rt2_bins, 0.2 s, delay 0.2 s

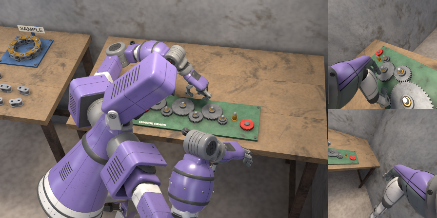R 320 -364 307, 0 0 -100, 100 0 0, 96, tips 15 -12 123, 21 106 124, 4 106 125, -13 107 122. L 504 118 70, 1 0 -100, -59 81 -1, 26, tips 16 -18 107, 16 -75 108, 6 -43 74, -10 -40 66. Base. Camera -134 -956 1390, 27 61 -74, 88 -47 -6

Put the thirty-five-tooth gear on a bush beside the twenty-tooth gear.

0 128 128 128 128 128 128 0 128 128 128 128 128 128 128 128 128 128 128 128 110 160 127 128 128 128 185 128 128 128 128 128 128 128 128 128 128 128 128 128 128 128
